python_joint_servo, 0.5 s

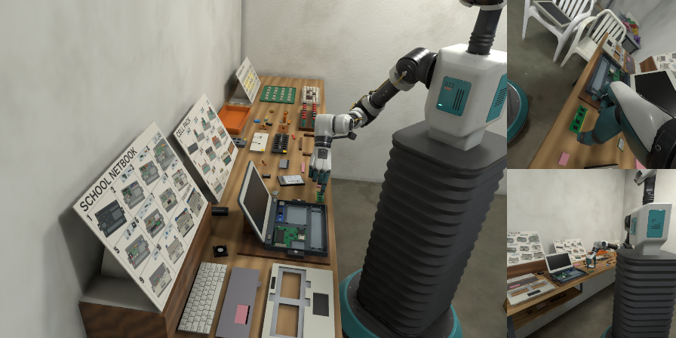R joints -17 39 131 49 -69 -19, 337 -253 61, 0 0 -100, 73 69 0, 51, tips 15 1 124, 15 92 125, 6 43 74, -10 40 66, -21 39 60. Torso joints 379. Base. Camera 1289 524 810, -54 -67 -50, -79 61 3
arm.servo_j([-0.297, 0.674, 2.287, 0.856, -1.211, -0.333])
arm.gripper.move(0.051)
arm.move_thumb(0.015, 0.001, 0.124)
arm.move_index(0.015, 0.092, 0.125)
arm.move_middle(0.006, 0.043, 0.074)
arm.move_ring(-0.010, 0.040, 0.066)
arm.move_little(-0.021, 0.039, 0.060)
torso.move(0.379)
base.move(0.000, 0.000, 0.000)

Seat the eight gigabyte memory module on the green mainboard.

arm.servo_j([-0.308, 0.550, 2.186, 0.805, -1.189, -0.472])
